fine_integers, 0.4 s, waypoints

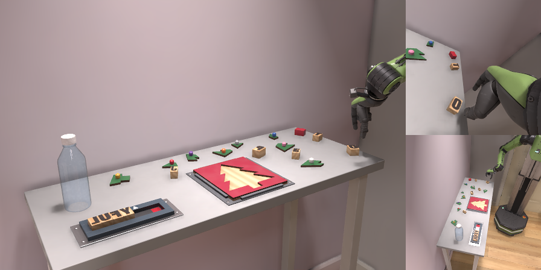R 187 -439 79, -7 -6 -100, -21 -98 7, 31, tips 15 15 125, 15 79 125, 6 44 74, -10 40 66. Base. Camera 912 623 491, -19 -92 -33, -98 21 -3
18707,-43915,7882,30568,-3276,-935,3115,1473,1497,12457,1483,7852,12519,644,4371,7403,-975,3983,6632,0,0,0

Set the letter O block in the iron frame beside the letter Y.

20541,-43746,2650,31378,-3306,-1109,3403,1473,1347,12457,1483,8002,12519,608,4382,7394,-976,3976,6632,-5,0,-4
